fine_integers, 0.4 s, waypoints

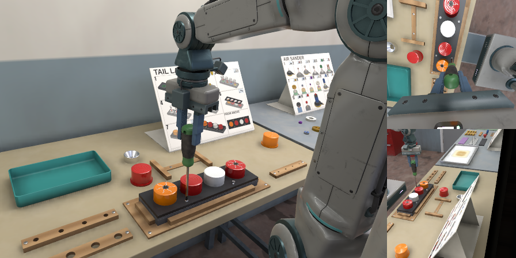R 372 37 1073, 1 0 -100, -96 -27 -1, 31. Base. Camera -117 388 1351, 74 -55 -40, -57 -82 6
37184,3702,107312,-25017,18974,-144,3107,0,0,0

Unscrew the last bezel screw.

36999,3794,107007,-30046,9295,-87,45,5,0,-2
